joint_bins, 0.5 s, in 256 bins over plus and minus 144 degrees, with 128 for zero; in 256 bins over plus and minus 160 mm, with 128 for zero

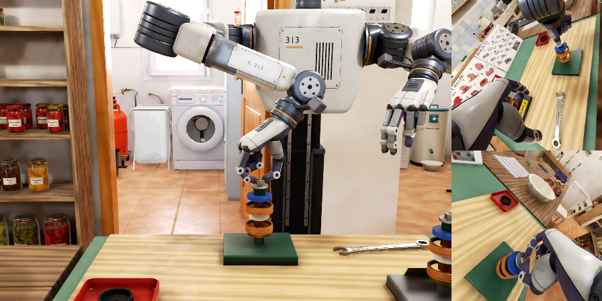R joints 96 22 -114 116 77 -105 168, 436 -135 162, 1 0 -100, 29 -96 0, 5, tips 18 33 107, 20 60 109, 6 45 63, -10 43 56, -22 42 51. L joints 57 65 -57 140 65 -70 31, 403 156 244, 0 0 -100, -76 65 0, 77, tips 15 -1 124, 24 -93 126, 6 -93 126, -10 -41 66, -21 -39 59. Torso joints 731. Base. Camera 1378 -158 423, -98 -5 -20, -5 100 0

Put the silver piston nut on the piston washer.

128 128 128 128 128 128 128 36 127 119 130 127 138 131 128 128 130 128 127 129 128 128 129 128 128 128 128 128 128 128 205 128 128 128 128 128 128 128 128 128 128 128 128 128 128 128 128 128 128 128
